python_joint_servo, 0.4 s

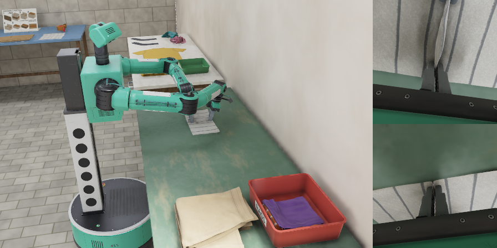R joints 82 8 -90 62 -85 94 53, 647 -4 16, -25 -1 -97, 2 -100 1, 4. L joints 82 19 -94 104 72 -85 87, 532 -5 16, 15 1 -99, 1 -100 0, 4. Torso joints 550. Base. Camera 222 -1931 968, 13 89 -45, 99 -16 -3
right.servo_j([1.428, 0.148, -1.573, 1.088, -1.484, 1.642, 0.929])
right.gripper.move(0.004)
left.servo_j([1.431, 0.328, -1.639, 1.816, 1.260, -1.489, 1.524])
left.gripper.move(0.004)
torso.move(0.550)
base.move(0.000, 0.000, 0.000)

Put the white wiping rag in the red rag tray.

right.servo_j([1.457, 0.157, -1.560, 1.109, -1.468, 1.669, 0.947])
right.gripper.move(0.002)
left.servo_j([1.462, 0.330, -1.618, 1.827, 1.298, -1.517, 1.523])
left.gripper.move(0.002)
